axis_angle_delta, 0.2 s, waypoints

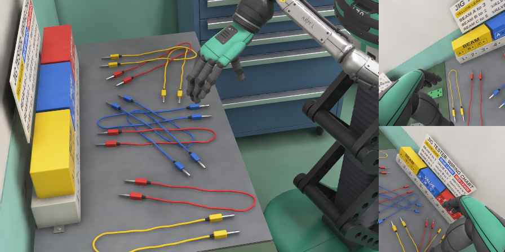R 388 -445 392, 0 0 -100, 100 0 0, 96, tips 15 -12 123, 21 106 124, 4 106 125, -13 107 122, -28 104 102. L 524 42 325, 0 0 -100, -100 0 0, 96, tips 15 12 123, 21 -106 124, 4 -106 125, -13 -107 122, -28 -104 102. Base. Camera 966 833 939, -33 -71 -62, -89 45 -3

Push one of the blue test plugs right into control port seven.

right position: 0.1 0.1 0.0; rotation: -0.74 0.67 0.06 0.1
left position: 0.1 0.1 -0.1; rotation: -0.71 0.70 -0.07 0.1
base: 3.6 2.9 -0.7
